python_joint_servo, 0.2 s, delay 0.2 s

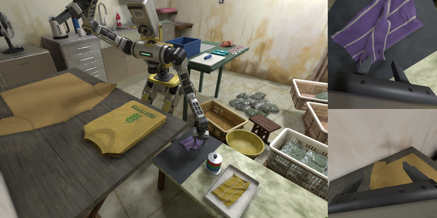R joints 130 33 -77 87 60 -106 -120, 515 -226 900, 81 -35 -46, -39 -92 1, 110. L joints -22 5 46 80 20 -69 -25, 117 467 51, 0 0 -100, -42 91 0, 54. Torso joints 266. Base. Camera 1018 773 1003, -68 -47 -56, -56 83 -2
right.servo_j([2.272, 0.573, -1.349, 1.511, 1.046, -1.857, -2.086])
right.gripper.move(0.110)
left.servo_j([-0.377, 0.084, 0.800, 1.400, 0.348, -1.212, -0.442])
left.gripper.move(0.054)
torso.move(0.266)
base.move(0.000, 0.000, 0.000)

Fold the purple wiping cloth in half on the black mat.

left.servo_j([-0.366, 0.076, 0.805, 1.374, 0.340, -1.182, -0.426])
left.gripper.move(0.044)
